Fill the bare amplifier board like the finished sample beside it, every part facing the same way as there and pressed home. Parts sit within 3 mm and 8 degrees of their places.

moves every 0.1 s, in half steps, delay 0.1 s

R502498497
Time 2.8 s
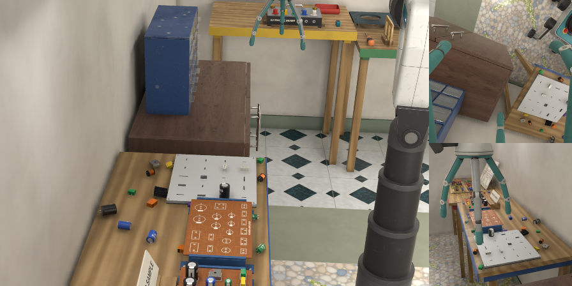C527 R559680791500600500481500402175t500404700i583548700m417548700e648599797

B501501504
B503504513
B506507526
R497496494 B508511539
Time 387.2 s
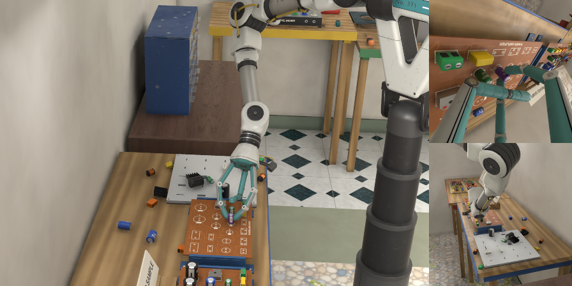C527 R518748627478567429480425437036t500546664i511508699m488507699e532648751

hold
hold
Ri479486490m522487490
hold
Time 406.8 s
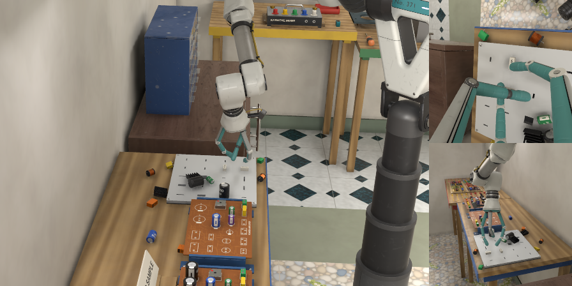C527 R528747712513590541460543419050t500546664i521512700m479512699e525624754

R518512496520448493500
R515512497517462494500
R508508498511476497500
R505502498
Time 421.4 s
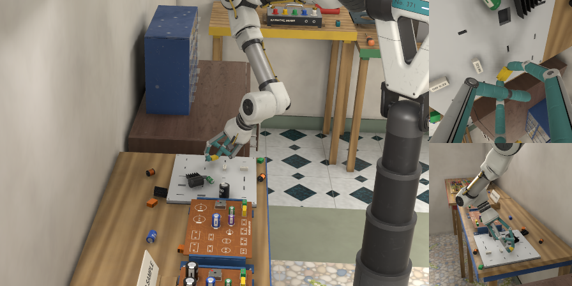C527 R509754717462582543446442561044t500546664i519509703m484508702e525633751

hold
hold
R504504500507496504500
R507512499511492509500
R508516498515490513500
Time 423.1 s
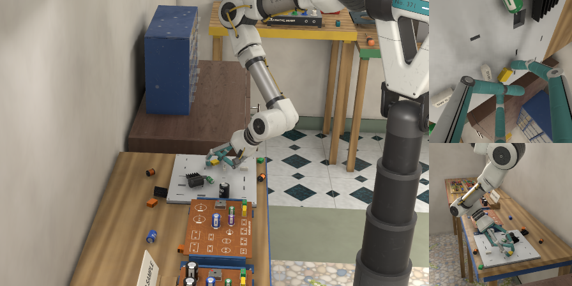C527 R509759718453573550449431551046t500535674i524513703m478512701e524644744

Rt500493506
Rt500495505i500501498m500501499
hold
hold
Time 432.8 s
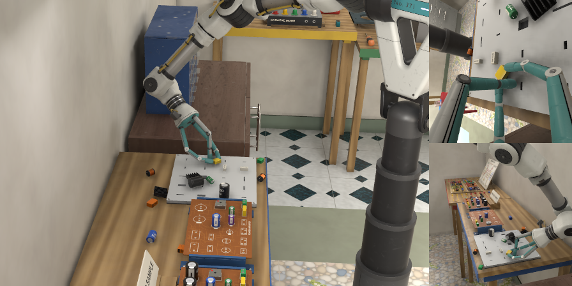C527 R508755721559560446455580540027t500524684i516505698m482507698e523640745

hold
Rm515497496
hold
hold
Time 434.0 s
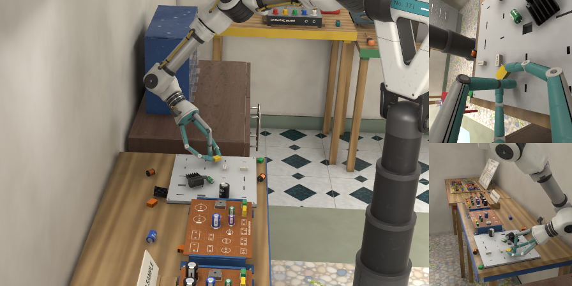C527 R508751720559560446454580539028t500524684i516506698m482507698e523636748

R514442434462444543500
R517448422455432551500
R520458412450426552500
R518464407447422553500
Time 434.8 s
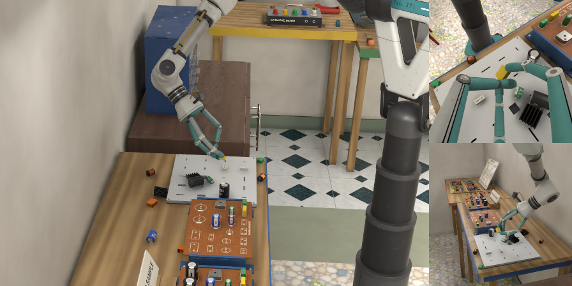C527 R513738694561569460423539450028t500524684i516506698m482507698e525621755

R521486397447418541500
R521488394448416539500
R520492396448416535500
R521492394447414532500
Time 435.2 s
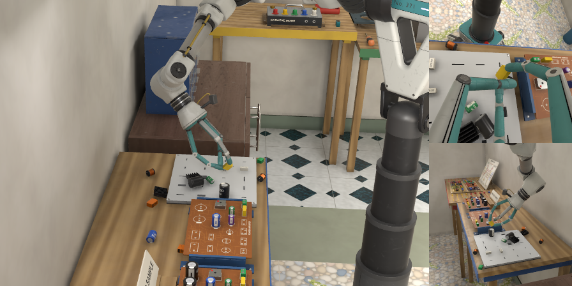C527 R516736677561572469453501411028t500524684i516506698m482507698e523625751

R521496397448414530500e472542445
R521498397447414529500e472542440
R521500397446412527500e471544433
R521502397447410525500
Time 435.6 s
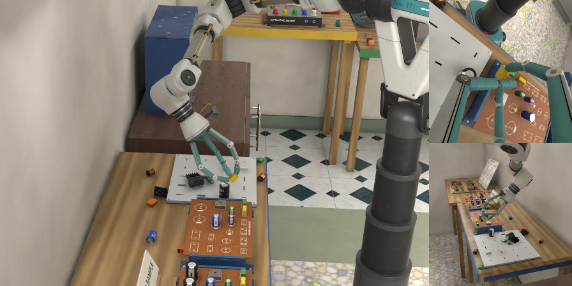C527 R519736660562575478505468405028t500524684i516506698m482507698e518632743

R520504399446410522500
R518508402445410520500
R520512408445408515500
R520516412446408513500
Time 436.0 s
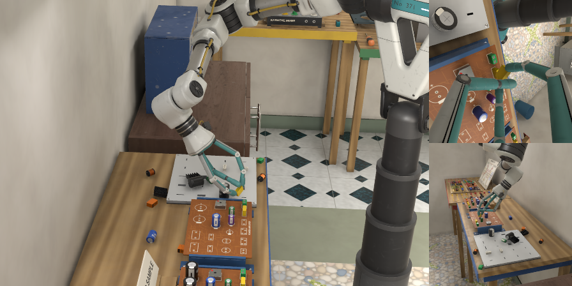C527 R521738643562577487554445437028t500524684i516506698m482507698e514641729

R517518422452416512500
R513522436458428509500e493534423
R510530453471450507500
R510534466482470504500
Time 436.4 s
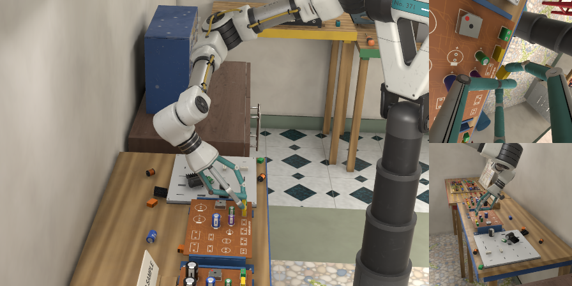C527 R524741631562578495577438485028t500524684i516506698m482507698e512649715

R506526481
hold
hold
R504500500500500500500
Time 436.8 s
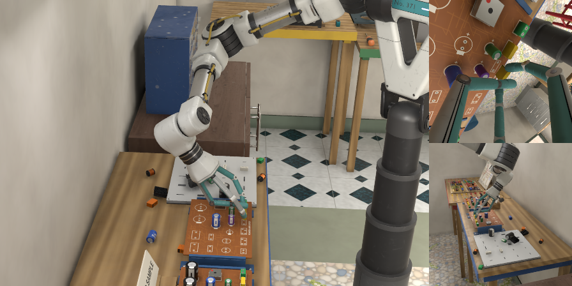C527 R524746628562579497579438496028t500524684i516506698m482507698e512652709

hold
hold
Rt500520484
hold
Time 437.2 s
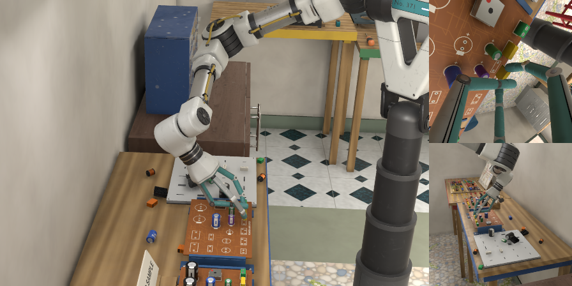C527 R524746628562579497578438496028t500525684i516506698m482507698e512652708

Rt500516485
R502496501t500505492
Rt500502496
hold
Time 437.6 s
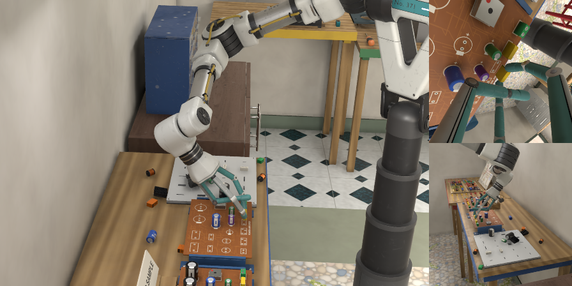C527 R524746628562579497578438496042t500545664i516506698m482507698e512652709

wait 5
R502500501
hold
hold
hold
R502504504492504498500
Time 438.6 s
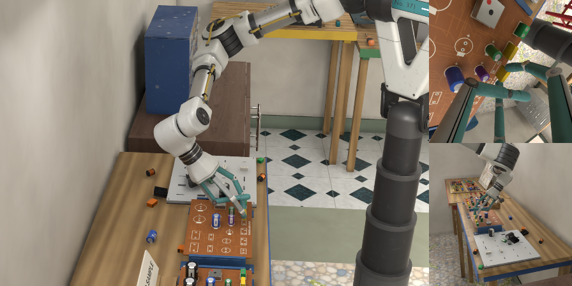C527 R524746628562579497578438496042t500546664i516506698m482507698e513652709

R501510507484508496500
R500512509486508497500
R500510504
R502506497
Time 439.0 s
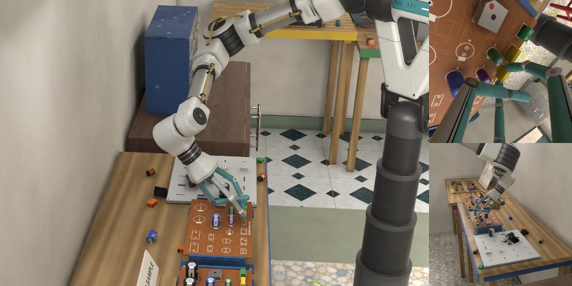C527 R524748629563577489577436497042t500546664i516506698m482507699e513653712

R502502492
R503500490
R503500490
hold
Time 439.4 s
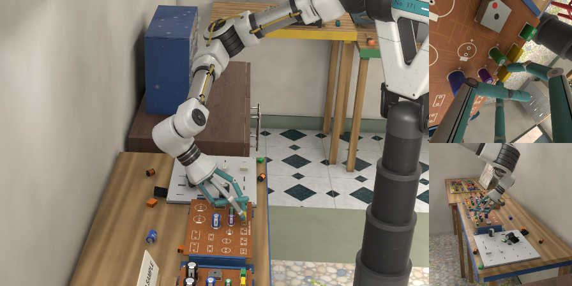C527 R524748628563577489577436497043t500546664i517508698m483508698e514653712

hold
R504500500
R503502506
hold
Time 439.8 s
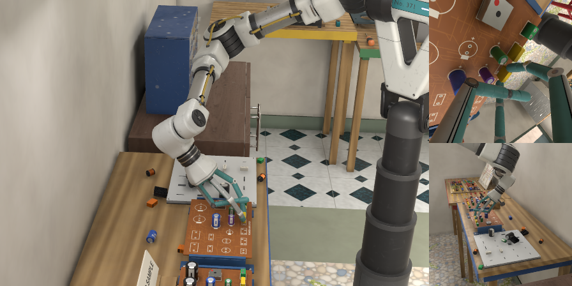C527 R524748627563577489577436497043t500546664i517508698m483508699e514653711

R503504506
hold
hold
R503500502500500500500
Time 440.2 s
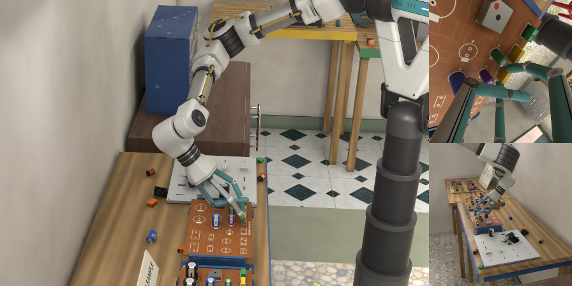C527 R523749628563577488577436497043t500546664i516508698m482508699e514653712

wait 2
R506504501
R506508501
R506510501
R506512501
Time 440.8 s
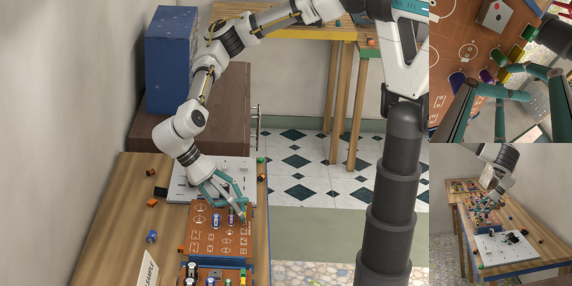C527 R523749628563577488577436498043t500546664i516508698m482509699e514654712

hold
hold
hold
Ri488493500m511495501
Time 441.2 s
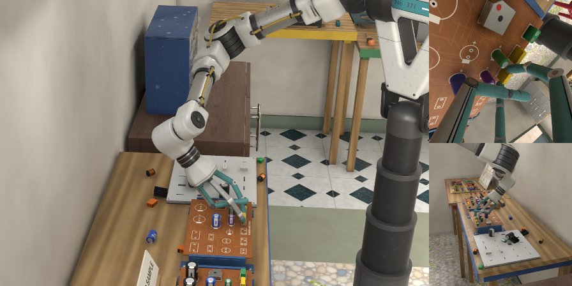C527 R523750628563577488577436498044t500546664i516509698m482509699e514654711

Ri482489495m520489494
R506506501m521490493
hold
Ri484491494m521495493
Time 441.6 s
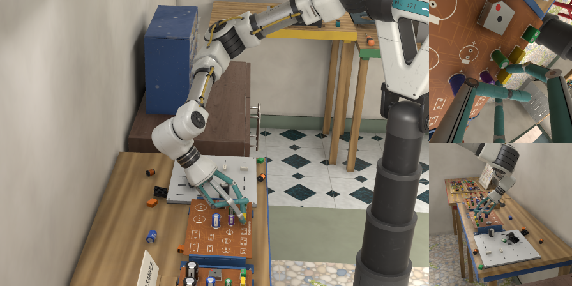C527 R524750628563576488577436498042t500546664i515508698m482506700e514654711

hold
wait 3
R508500502
R510496503
R510496503
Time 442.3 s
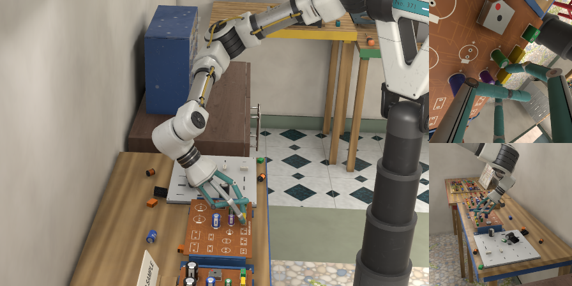C527 R524750628563576488577436497042t500546664i515507698m482506700e514654711

hold
hold
hold
Ri490496497m513498497
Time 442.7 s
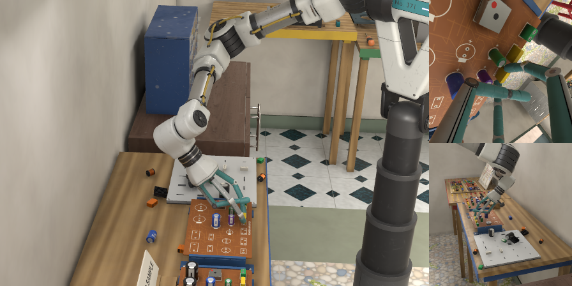C527 R524749628563577488577436497041t500546664i515505698m482504700e514654712

hold
hold
Ri501501500m499501500
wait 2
Ri502499499m499502500
hold
